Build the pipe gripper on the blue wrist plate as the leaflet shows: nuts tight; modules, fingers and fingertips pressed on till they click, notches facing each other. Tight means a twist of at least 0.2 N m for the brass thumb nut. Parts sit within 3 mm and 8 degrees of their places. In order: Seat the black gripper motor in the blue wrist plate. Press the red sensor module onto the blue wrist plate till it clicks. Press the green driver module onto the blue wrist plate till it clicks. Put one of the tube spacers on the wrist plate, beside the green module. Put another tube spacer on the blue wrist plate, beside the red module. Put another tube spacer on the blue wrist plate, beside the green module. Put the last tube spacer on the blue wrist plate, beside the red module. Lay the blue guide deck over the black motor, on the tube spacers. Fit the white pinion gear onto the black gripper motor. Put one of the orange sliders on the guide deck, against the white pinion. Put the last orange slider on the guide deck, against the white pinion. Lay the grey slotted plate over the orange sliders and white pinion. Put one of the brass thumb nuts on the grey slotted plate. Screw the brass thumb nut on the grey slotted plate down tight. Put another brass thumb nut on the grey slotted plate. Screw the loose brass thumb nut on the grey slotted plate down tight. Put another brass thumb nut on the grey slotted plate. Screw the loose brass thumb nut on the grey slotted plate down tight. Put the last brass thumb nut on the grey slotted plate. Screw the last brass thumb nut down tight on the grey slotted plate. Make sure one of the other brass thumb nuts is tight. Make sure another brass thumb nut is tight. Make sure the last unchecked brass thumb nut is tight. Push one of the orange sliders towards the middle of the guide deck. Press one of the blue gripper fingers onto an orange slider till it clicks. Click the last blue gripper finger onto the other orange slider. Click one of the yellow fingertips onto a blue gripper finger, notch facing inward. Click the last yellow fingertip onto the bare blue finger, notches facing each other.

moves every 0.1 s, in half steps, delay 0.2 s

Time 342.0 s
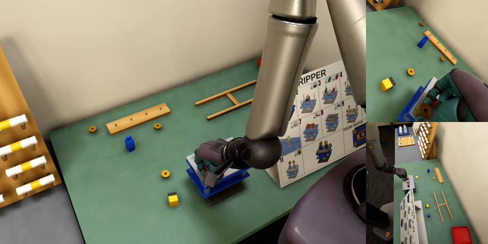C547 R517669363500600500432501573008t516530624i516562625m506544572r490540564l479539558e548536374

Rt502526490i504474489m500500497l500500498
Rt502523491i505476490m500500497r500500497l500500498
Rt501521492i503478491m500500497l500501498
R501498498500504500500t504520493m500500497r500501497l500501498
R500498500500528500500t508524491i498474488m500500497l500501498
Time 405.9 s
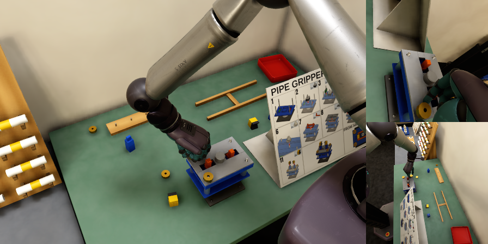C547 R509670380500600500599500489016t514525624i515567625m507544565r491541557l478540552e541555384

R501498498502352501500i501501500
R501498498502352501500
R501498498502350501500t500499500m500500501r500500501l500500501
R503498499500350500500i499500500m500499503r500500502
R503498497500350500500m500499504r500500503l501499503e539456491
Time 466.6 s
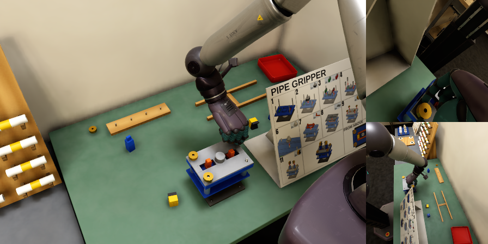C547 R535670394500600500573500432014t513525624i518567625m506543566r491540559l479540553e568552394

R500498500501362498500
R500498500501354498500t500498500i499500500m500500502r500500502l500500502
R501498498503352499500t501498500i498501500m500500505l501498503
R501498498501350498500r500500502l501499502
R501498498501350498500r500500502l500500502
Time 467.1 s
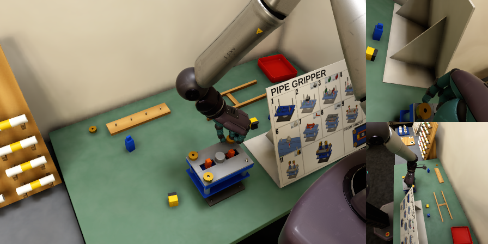C547 R535670394500600500600500509015t514525624i518567625m506543567r491540561l479540554e560547389

R501498498501350498500e506458472
R502498496500350500500m500500501r500500502
R502498496500352500500i499500501l500500501
R502498495500354500500t500501501i499501501m500500502r499500502l500500502e556472497
R501500492500356500500t501504500i499498500m500500503r499501502l500500502
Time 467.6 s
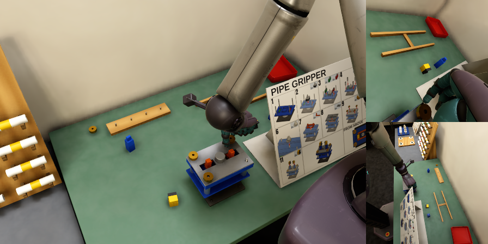C547 R535670395500600500544500590017t514524624i516568625m506543571r491540564l479539557e558539383

R504500491500370500500t501505500i500495500
R506500492500392500500t500501500i500495500
R507500494499448502500t499502500i500499500
R505500498499506502500t500513496i501489496m500500498r500500499l501500499e503504503
R503500499499564502500t502525491i504477490m500500497r500500497l501500497e452506494
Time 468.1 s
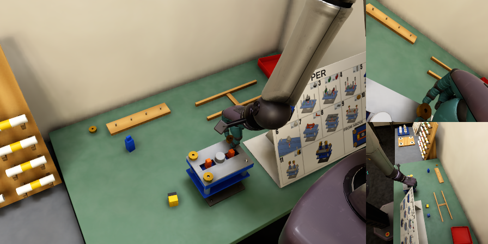C547 R535670394501600501459500591012t516527624i516565626m506543574r490540566l478539559e571534383

R502500501500602500500t503529488i505471487m500500497
R503498499500624500500t504531487i505471486m500500497r500500497l501500497e417512485
R503498499500632500500t505527489i503475489
R503498497500622500500t503511497i501491497m500499500r500501500l500500501
R503498497501602498500t503499500i499502500m500500502r500500502
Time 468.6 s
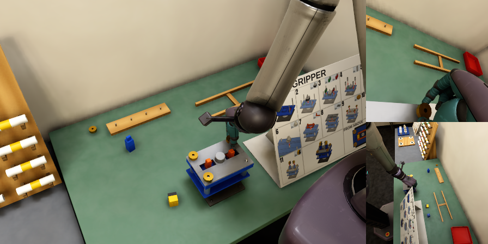C547 R535670394499600500506500600008t512530623i517562624m507543570r490540562l479539556e564535382

R502498496501550498500t503498500i499503500
R503498497501492498500i499502500e503500499
R503498497500436500500e521488498
R503498499500398500500
R503498499500378500500
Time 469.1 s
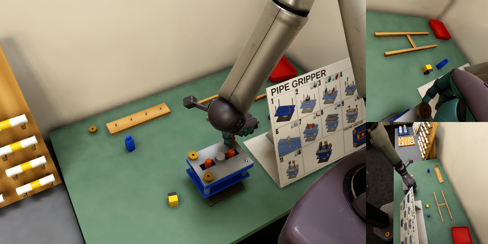C547 R535670394500600501546500589012t513528623i517565625m507543572r490540564l479539557e557538381

R502500496500370500500t501501500i500499500e578484513
R504500495500378500500
R507500494500396500500
R506498496500430500500t499502500
R504498495500460500500
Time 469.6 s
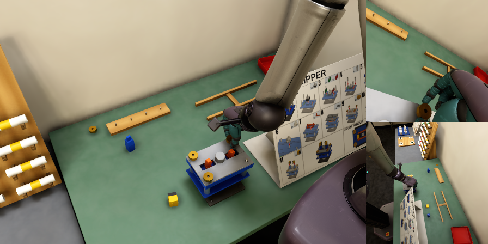C547 R535670394500600500469500595012t515527624i517565625m507543572r490540564l479539557e568535382

Rt499501500
Rt499500500
R501500498
hold
Rt501503501i498502501m500500503r500500502l500500503
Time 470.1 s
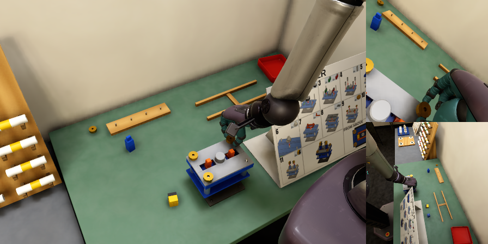C547 R535670394500600500447500585011t514528624i517566625m507543572r490540564l479539557e576534384

Ri498503501
Rt502504500r500500502l500500502
R500500500500512500500t501506500
R500500500499530502500t502504499i501494499
R500500500502552501500t502514496i502485496m500500498r500500498l501500498e454504495
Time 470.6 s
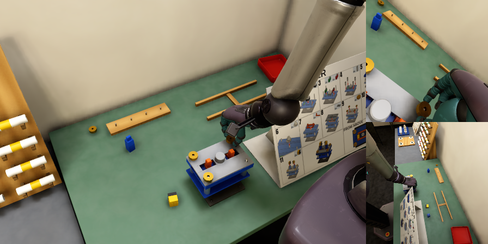C547 R535670394500600500447500585011t514530625i515569626m507543575r490540566l478539560e576534384

R500500500502570501500t503523491i503477492m500500497r500500497l501500497
R500500500500584500500t505526490i504476491m500500497r500500497
R501500498500590500500t507526490m500500497r500500497l501500497
R501500498500592500500m500500497r500500497
R501500498501592498500m500500497r500500497l500500498e448514494
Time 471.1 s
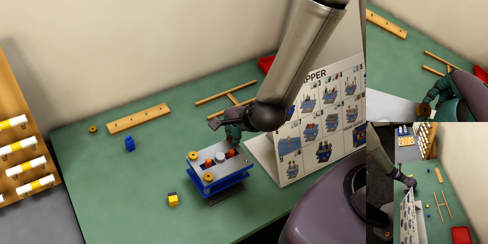C547 R535670394499600500484500599007t510532624i517564625m507543571r490540563l479539557e568535382

R503498499501592498500t511525490m500500497r500500497l500500498
R503498499501592498500
R501498498500584500500t514526490m500500497r500501497l500501498
R496498498500570500500
R496498500500548500500t515525491m500500497l500501498
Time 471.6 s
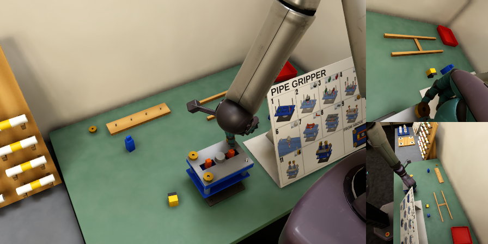C547 R536670394500600500544500590005t508533623i518562625m507543567r490540559l479539554e558537381

hold
Rt518525491m500501498r499501499l500501499
hold
hold
R501500498500500500500t519525490m500501500r500502499
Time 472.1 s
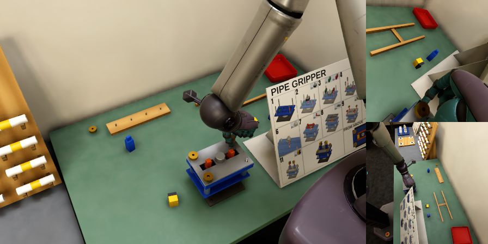C547 R536670394500600500565500576004t507534623i518562625m507544563r490541556l478541551e556539382

hold
R500500500
Rt518525490
hold
hold
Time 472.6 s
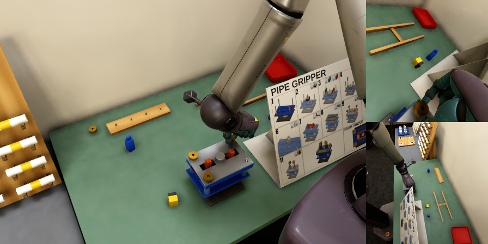C547 R536670393501600500565499576005t510534623i518563625m507545563r490543556l478541551e556539382

Rt509513496i500489496
Rt499500500i500499500
Rt499498500i500502500
Rt501496500i501504500
Rt504491500i500506500m500499503r500499502l500499502
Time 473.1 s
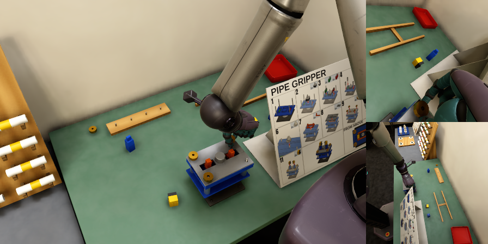C547 R536670394500600500565500576007t509532624i518564625m507545563r490543556l478541551e556539382

Rt506490501i498507501m500499507r500497503l501497503
Rt507491501i497502500m500498507r500498506l501498505
Rt507494501m500500506r500499504
Rm500500504
Rm499500503r500500502l500500502
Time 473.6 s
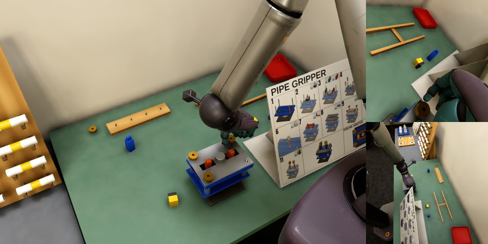C547 R535670394500600500566500576019t514523624i516571625m507543570r490540561l479539555e556539382

Rr500500502
Rm500500501r500500502l500500502
Rt501500500r500500502
Rt500500501r500500502l501500502
Rt500501501r500500502
R500500500t498504500i499497500
R499500502500498500500t498506500
R499500502500504500500i500496500
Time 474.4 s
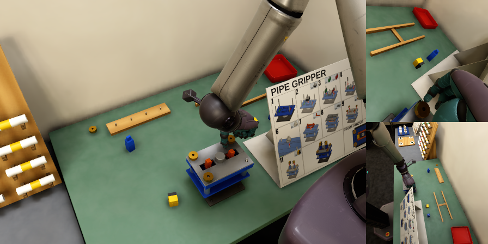C547 R535670394500600500565500576020t517522625i516570625m506543574r490540566l479539560e556539381

R499500502500516500500t499506499i500496500
R502500501500530500500t500506499i500496500
R502500501500538500500t500505500i500498500
R501500498500540500500t500499500
R503500499500542500500t502514496i502485495m500500499r500500499l500500498
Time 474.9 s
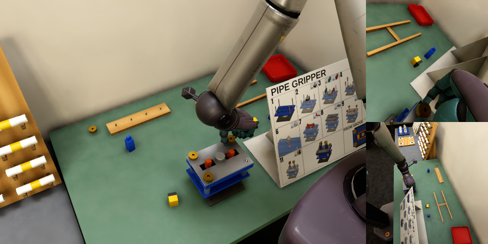C547 R535670394500600500572500569011t515528624i515565625m507543574r490540566l479539560e556540382

R503500499500542500500t505529489i505471488m500500497r500500497l500500497
R503500499500542500500t507539481i508462480
R501498498500534500500m500500497r500500497l501500497
R502498496500522500500t510539481i507463480m500500497r500500497
Rm500500497l501501497
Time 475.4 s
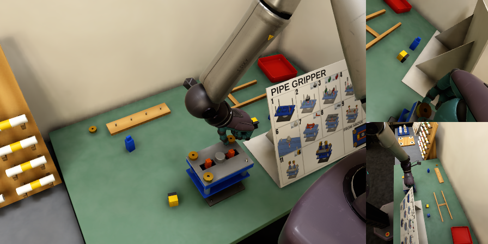C547 R535670394500600500588500547008t510530624i516563625m507543571r490540563l479539557e556542384

Rm500500497r500500497
hold
Rt512538481m500500497r500501497l500500498
hold
R502498496499506502500m500500497l500501498
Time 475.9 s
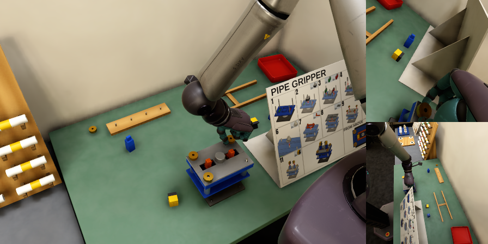C547 R535670394500600501591500541007t511531624i516563625m507543567r490540559l479540554e556543384

R503498499499514502500
R503498499500522500500t511538481i507463481m500501498r499501499l500501499
R501498498500526500500
R501498498500524500500
Rt512538480m500501500r500501499l500501500
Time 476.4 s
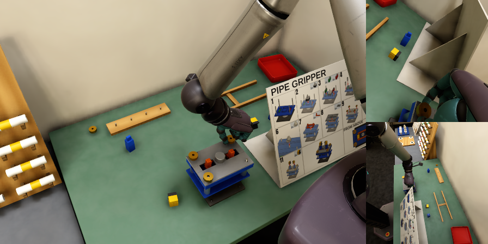C547 R535670394500600500594500534008t512531624i516563625m507544563r490542557l479541551e556543385

hold
hold
hold
R503498499500510500500
R503498499500518500500
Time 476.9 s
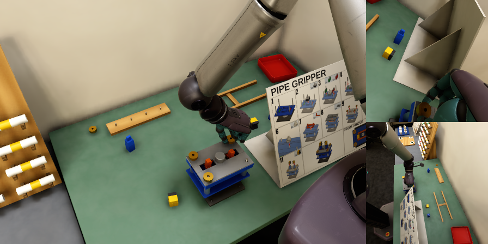C547 R535670394500600500597500526008t513531623i516564625m507545563r490543556l478542551e556544385

R503498499500518500500
hold
hold
Rt512538481
hold
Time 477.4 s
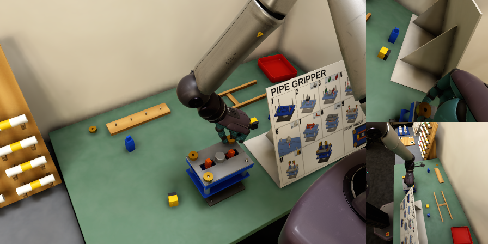C547 R535670394500600500598500519008t513531623i516564625m507545563r490543556l478542551e556545386

hold
R503500499499512502500
R503500499499520502500t513538480
R503498499499520502500
hold
R503498499500506500500
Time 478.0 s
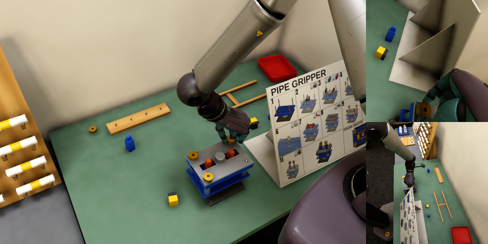C547 R535670394500600500599500513008t513531624i516563625m507545563r490543556l478542551e557545386

hold
hold
hold
R502500501500500500500
hold
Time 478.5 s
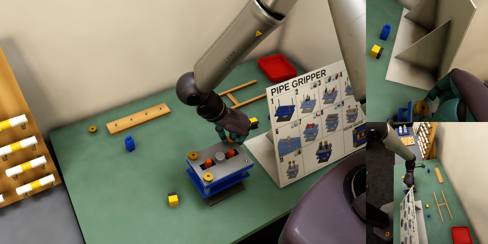C547 R535670393500600500600500509008t517531623i515563625m507545563r490543556l478542551e557546387

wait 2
Rt507537481i508465481
Rt505525490i505475490
Rt501506498i501494498
Rt500499500i500502500
Rt500497500i500504500
Rt500493500i500506500m500500501r500500501l500500501
Rt499493500i500506500m500498504r500500503l501498503
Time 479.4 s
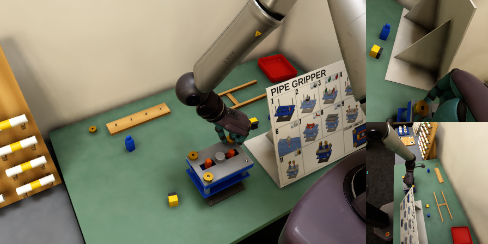C547 R535670393500600500600500510010t517530624i515564625m507545563r490543556l478542551e557546387

Rt498494500i500503500m500499506r500499503l500499503
Rt498496501m500500506r500498506l500498505
Rt498498501m499500506l500499503
Rm499499505r500500504l500500503
Rm500500502r500500502l501500502
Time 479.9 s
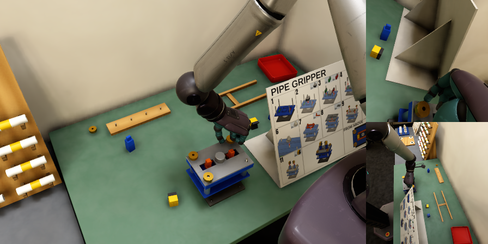C547 R535670393500600500600500509020t516522624i515570625m507544569r490541560l478540555e557546387

Rt498500500m500500502r500500502
Rl501500501
Rt499501500r500500502l500500501
Rt499501500
R503500499500498500500t500502500
R503500503500494500500t501509498i501493499m500500499r500500499
R504500506500490500500t502519495i502484496m500500497r500500497l501500498
Rt503530490i504473490m500500497
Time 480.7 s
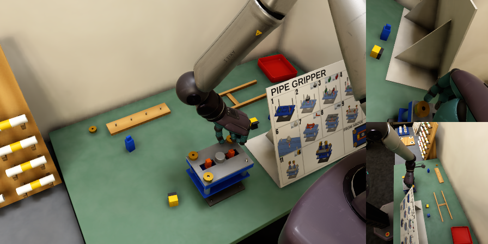C547 R535670393500600500600500509020t515522624i515570625m506543574r490541566l478539559e557545387

Rt504531487i505471487m500500497r500500497l501500497
R501498503502498501500t505533486i505469486m500500497r500500497
R503498503502502501500t505534484i506468484m500500497r500500497l500500498
R502498505502514501500m500500497r500500497l500500498
R502498505502526501500t506536483i507465483m500500497r500500497l500501498
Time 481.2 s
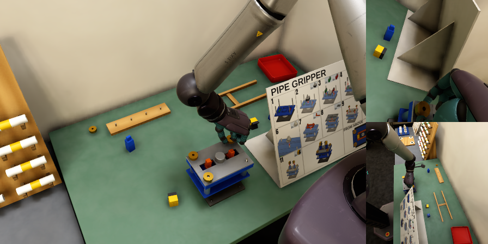C547 R535670393500600499599500514007t515531623i515563624m506543569r490540562l479540556e557545387

R502498505502536501500
R502498505500540500500m500500497r500501497l500501498
R502498505500542500500
R502498505500542500500
R503498503500542500500t511537482m500502499r499501499l500501499
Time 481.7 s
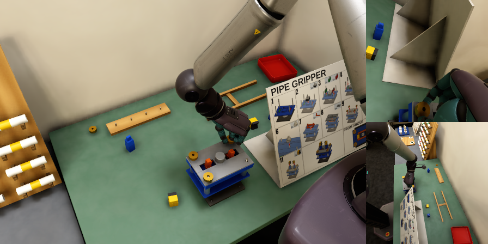C547 R535670394500600500600500498006t512531623i515562624m506543565r490541558l479541553e558547388

R501498503502540501500
hold
Rt515536482i507468483r500501499
hold
R501498503499504502500
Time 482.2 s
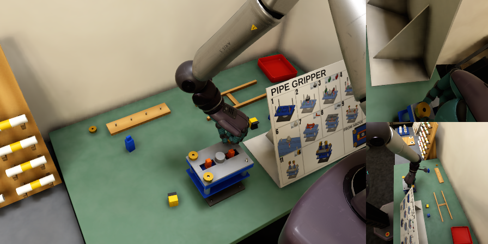C547 R535670394500600500596500472006t508532622i516562624m506545563r490542556l478542551e560549390

hold
Rt517536482
hold
R502498505502504501500
R502498505502510501500
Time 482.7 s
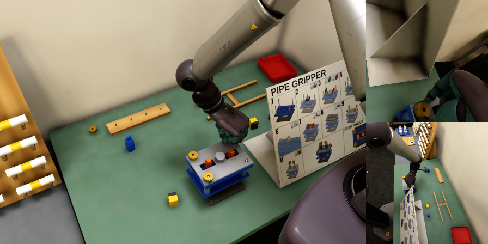C547 R535670394500600500595500470006t508533622i516562624m506545563r490543556l478542551e560549390

R502498505502518501500
R502498505502522501500t518536482i507468484
R502498505502524501500
hold
hold
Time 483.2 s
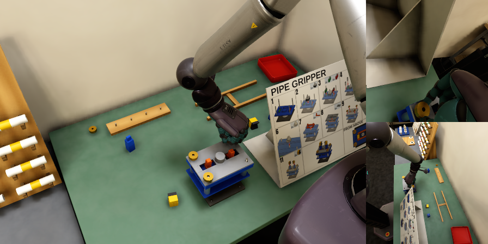C547 R535670393500600500593500462006t508533622i516562624m506545563r490543556l478542551e561549390

Rt519536481
hold
hold
R503500499500500500500t520537481i507469484
hold
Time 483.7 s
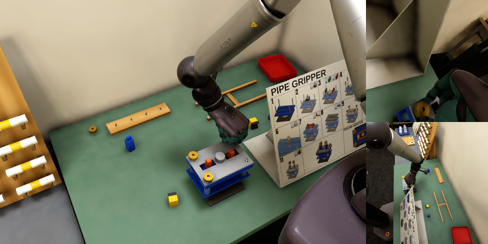C547 R535670393500600500591500458006t509533622i516562624m506545563r490543556l478542551e561549391

hold
hold
Rt506531484i506471484
hold
R512496516t506530484i506470484
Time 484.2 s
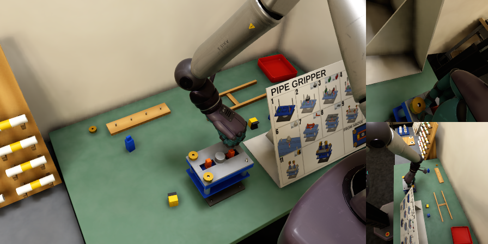C547 R533670391500600499591500459000t516538622i516557623m506545563r490543556l478542551e561550391

Rt505516491
Rt506512493i506475487
Rt505497501i503490496m500499504r500498502l500500501
Rt503477506i500509503m500497506r500498507l500499504
Rt502469507i499517504m500499510r500499506l501498505
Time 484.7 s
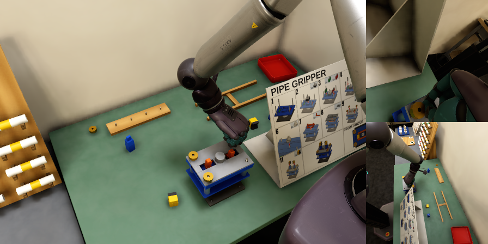C547 R535670391500600499591499458000t511553616i517555623m506545563r490542556l478542551e561550391

Rt503468507i498518503r500500504
Rt505466508i498514502m500500502r500500502l500500502
Rt507463509i499504500m500500502r500500502l500500502
Rt510466508i500498499r500500502
Rt514467507i500496499r500500502
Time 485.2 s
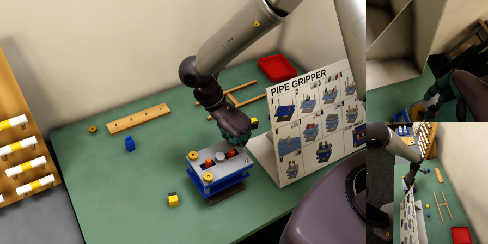C547 R536668392500600499591500458006t507538617i515575627m507543572r490541563l478540557e562549391

Rt510489502r500500502l500500501
Rt500509500
Rt496515499i500496499
Rt496512499i500496498l501499501
Ri500496499
